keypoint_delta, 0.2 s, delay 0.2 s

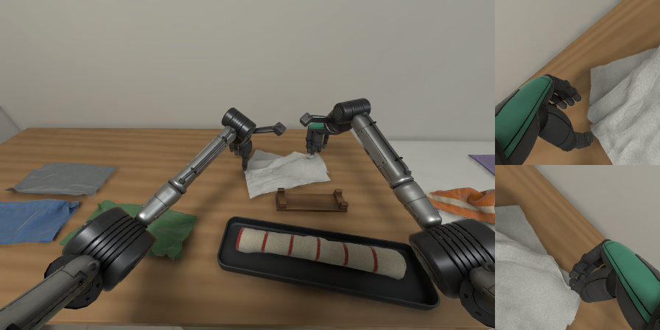R 220 409 548, 0 100 0, -13 0 99, 0, tips 16 43 123, 21 55 126, 4 53 125, -13 48 122, -27 50 109. L -10 425 521, -1 100 2, 4 2 -100, 56, tips 15 -11 125, 21 -82 126, 4 -82 126, -12 -83 122, -28 -85 109. Base. Head 0 35. Camera 1336, 0 65 76, 100 0 0

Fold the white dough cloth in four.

R500500500500500495499500504t502518492i499488495m500494497r500501500l500501500 L520519501500501506501501497t500500500i500500500m500500500r500500500l500500500 B500500500 E500500
